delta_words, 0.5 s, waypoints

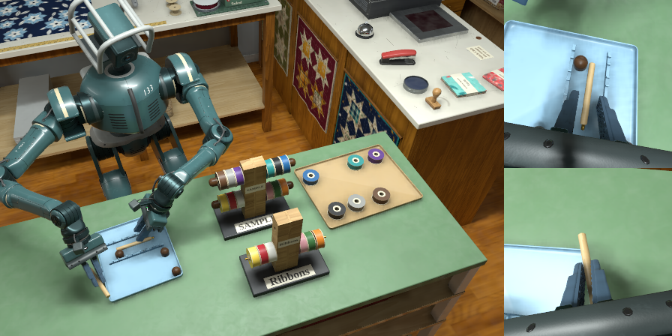R -436 1148 652, 32 82 -48, -77 -7 -64, 11. L -351 1161 820, -55 81 -20, -35 0 94, 27. Base. Camera 1219, 0 73 69, 100 1 0

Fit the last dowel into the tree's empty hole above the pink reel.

R right 0 close 11 L left 8 down 9 near 2 ccw 1 close 6 B500500500
